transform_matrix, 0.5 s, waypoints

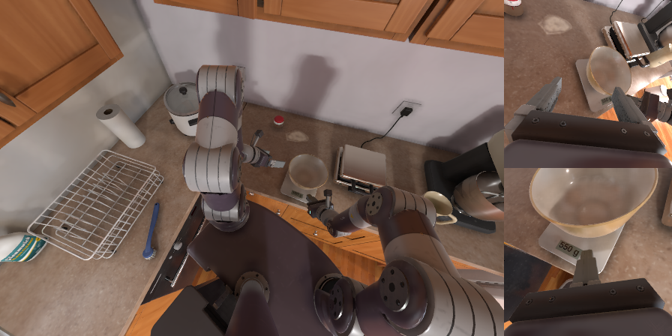R 373 -5 47, 47 55 -69, 77 -64 1, 0. L 372 220 178, 67 -39 -64, -23 -92 32, 94. Camera -7 42 817, 38 31 -87, 63 -78 0
right matrix: 0.434 0.770 0.468 0.373 0.537 -0.638 0.551 -0.005 0.723 0.012 -0.691 0.047; gripper: 0.000
left matrix: 0.711 -0.228 0.666 0.372 0.070 -0.918 -0.389 0.220 0.700 0.323 -0.637 0.178; gripper: 0.094

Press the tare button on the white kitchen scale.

right matrix: 0.433 0.770 0.469 0.380 0.537 -0.638 0.552 0.001 0.724 0.013 -0.690 0.039
left matrix: 0.710 -0.228 0.666 0.372 0.070 -0.918 -0.389 0.220 0.700 0.323 -0.636 0.178
